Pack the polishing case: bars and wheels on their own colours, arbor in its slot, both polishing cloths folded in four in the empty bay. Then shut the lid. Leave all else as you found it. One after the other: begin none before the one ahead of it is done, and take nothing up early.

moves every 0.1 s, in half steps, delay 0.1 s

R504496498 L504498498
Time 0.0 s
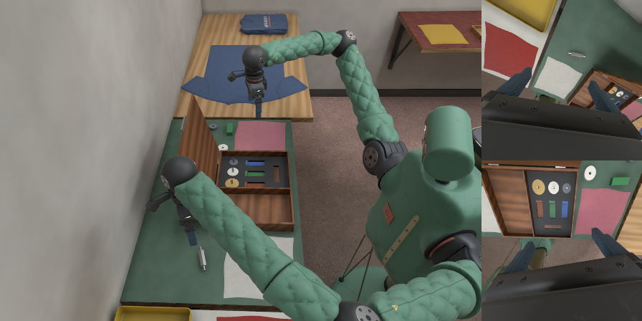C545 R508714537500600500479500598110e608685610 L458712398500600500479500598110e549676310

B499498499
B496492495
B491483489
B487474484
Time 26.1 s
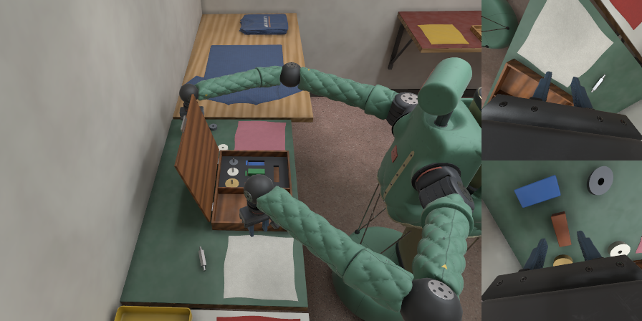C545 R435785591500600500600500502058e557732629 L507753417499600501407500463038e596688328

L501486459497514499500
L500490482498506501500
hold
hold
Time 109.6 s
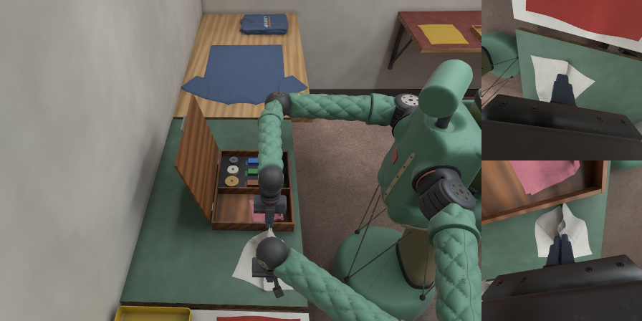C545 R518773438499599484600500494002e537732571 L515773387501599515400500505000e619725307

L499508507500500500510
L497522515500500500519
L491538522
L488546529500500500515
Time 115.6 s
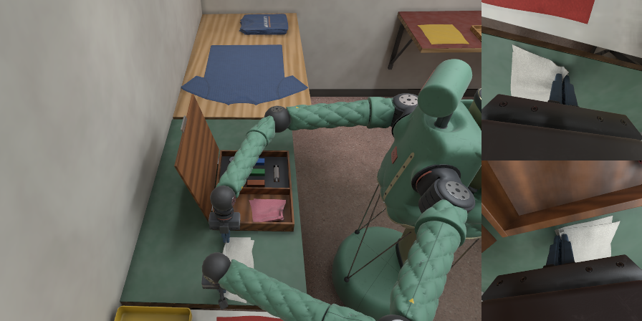C545 R478796439500599485600499495002e536744560 L475797390501599515400500505002e587724324

R501498502500500500510 L501498502500500500510
R501496502500500500518 L503496501500500500518
R502494504
R504492503 L504490503
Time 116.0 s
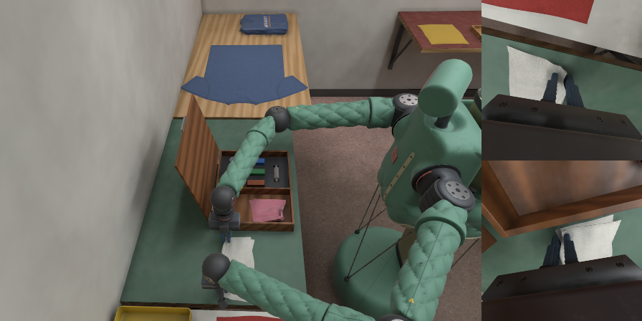C545 R477797439500599485600499495020e536744560 L475797390501599515400500505020e587724324

L506472504
R503494501 L513456507498502501504e494486505
L523456510494520501500
R503492501 L532466515487538502506
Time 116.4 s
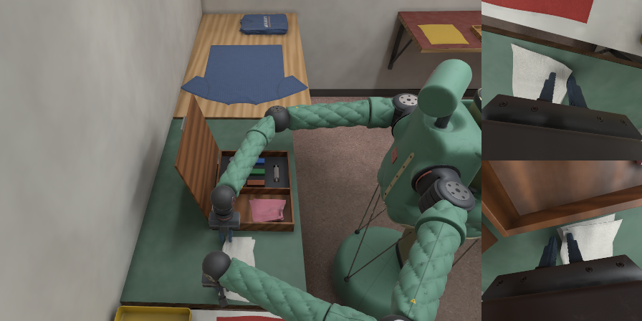C545 R477796439500599485600499495020e536744560 L476793390501599515400500506024e588722324

R502480499 L540480517484552504500
R502464495498498501504 L547486521480558506506
R503460487498484501500 L551490521481560507500e504494498
R504466482498468501511 L550490524482560509506e507492496
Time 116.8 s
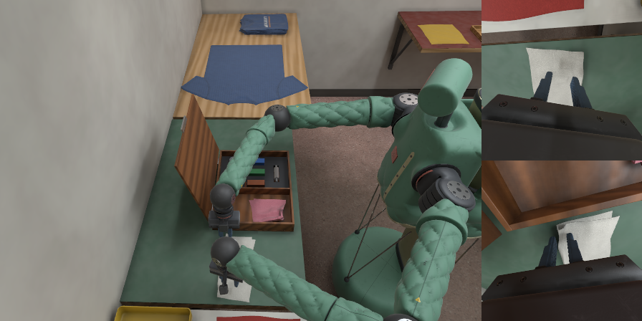C545 R478792438500599484600500497020e536741559 L485789394501600502410500543036e590719322

R506476477498452501500 L550490524483562511500e509496495
R507484474497444499506 L549494526484562513505e515504490
R505490470497442499500 L544494529488560515500e517504489
R504492469497442499507 L540494534490562516503
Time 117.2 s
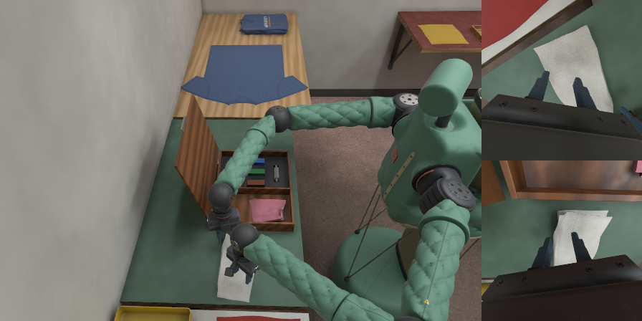C545 R478788434504599484597500526037e536740554 L494788398492599493432500574047e594718320

R506494468498442501500 L532496540490562516500
R507494470498442501506 L525498544491560518500
R507494470497440499500 L519500546493556517500
R505496470499442498500 L513502543497548515500
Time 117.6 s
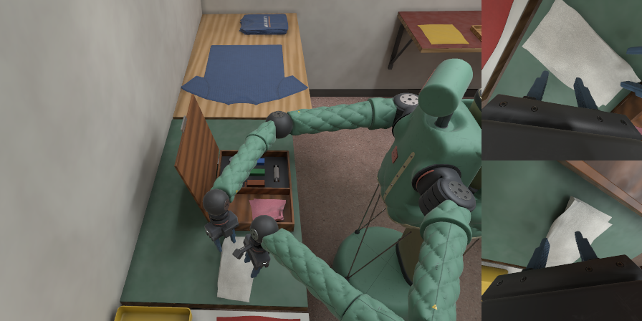C545 R479787427511598486578500562050e536740545 L500788406477597493470500595050e598720318

R505498470499442498500 L508502537499536512500e496506502
R507500470499442498500 L504500525500524509500e496502502
R506502472497442499500 L503496514500512504500
R506502472497442499500
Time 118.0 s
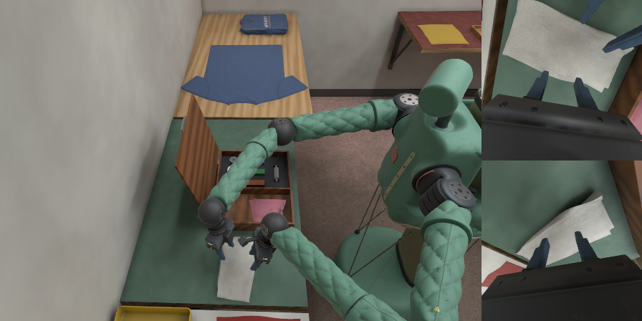C545 R479787420518598491546500589050e538740533 L502789413467594499497500600050e599720317

R503502476499448498500
R504502478500454500500
R503500485500466500500
R504500491500478500500
